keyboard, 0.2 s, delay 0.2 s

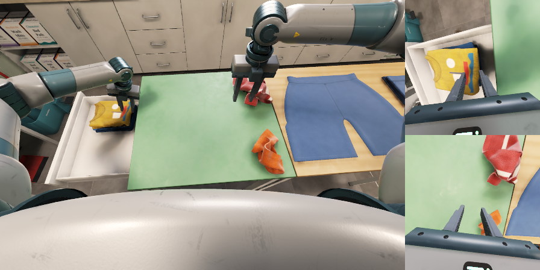R 155 470 396, 0 100 0, 100 0 0, 50. L -393 673 491, -30 95 -2, 95 30 6, 40. Base. Head 0 63. Camera 1468, 0 89 45, 100 0 0

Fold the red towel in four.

L> d3 r1 l3
